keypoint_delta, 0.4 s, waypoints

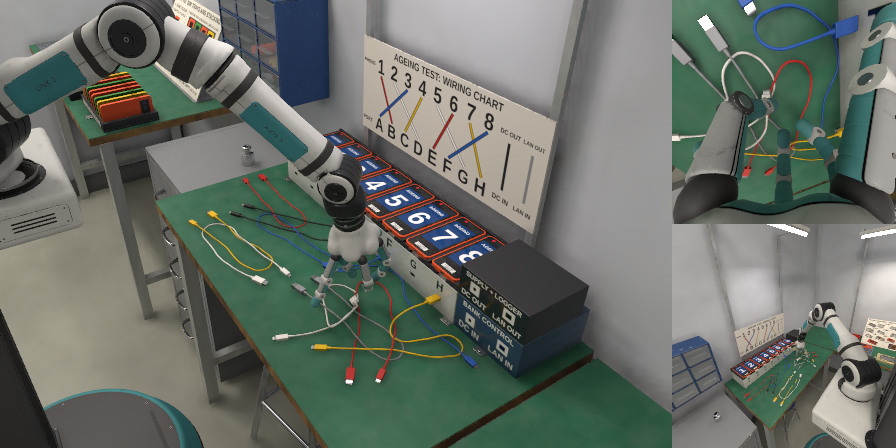R 46 787 957, 17 98 12, 78 -6 -62, 33, tips 0 -24 147, 112 -36 130, 14 20 146, -15 19 146, -108 -35 134. Base. Camera 861, -1 57 82, 100 1 0

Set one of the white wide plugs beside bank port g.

R510512511460503453472507500i502499498m500500500r500500500l496499496 B500500500
